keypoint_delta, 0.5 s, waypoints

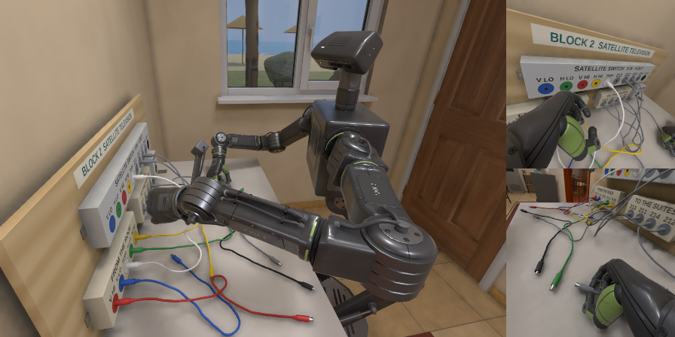R -99 574 945, 43 87 -25, -51 1 -86, 0, tips 18 35 105, 19 57 107, 6 43 66, -9 40 58, -21 40 53. L -183 363 528, -1 64 77, 100 0 2, 10, tips 17 -29 107, 18 -65 108, 6 -44 74, -10 -40 66, -21 -39 60. Base. Camera 574, 1 45 89, 100 -3 0

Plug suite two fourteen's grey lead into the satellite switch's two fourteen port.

R491435503490498471478502482t501508496i502491495m500501496r500501498l500502497 L500500500495500500504500500t500500500i500500500m500500500r500500499l500500500 B500500500
